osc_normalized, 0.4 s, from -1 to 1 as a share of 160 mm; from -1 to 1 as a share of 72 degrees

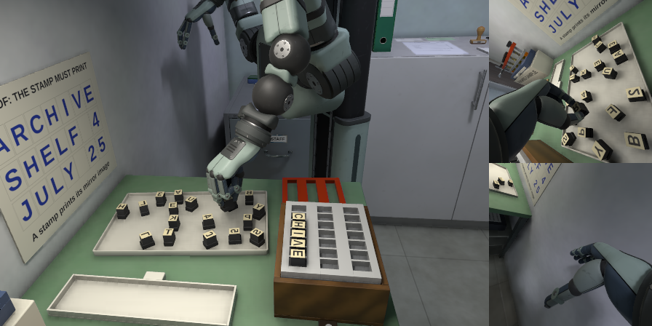R 283 -139 251, 0 0 -100, 100 0 0, 81, tips 13 -10 103, 18 89 104, 3 90 105, -11 90 102. L 392 378 63, 1 0 -100, -97 -24 -1, 6, tips 13 -25 104, 13 -51 105, 5 -37 58, -8 -34 52. Base. Camera 547 906 425, -30 -83 -47, -93 37 -5

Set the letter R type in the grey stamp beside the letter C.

[-0.002, -0.004, 0.000, 0.000, 0.000, 0.000, -1.00, 0.000, 0.000, 0.000, 0.000, 0.000, 0.000, 0.000, 0.000, 0.000, 0.000, 0.000, 0.000, -0.025, 0.164, 0.346, -0.001, -0.003, 0.331, 1.00, 0.000, 0.000, 0.000, 0.000, 0.000, 0.000, 0.000, -0.001, -0.011, 0.000, 0.000, -0.014, 0.000, 0.000, 0.000]
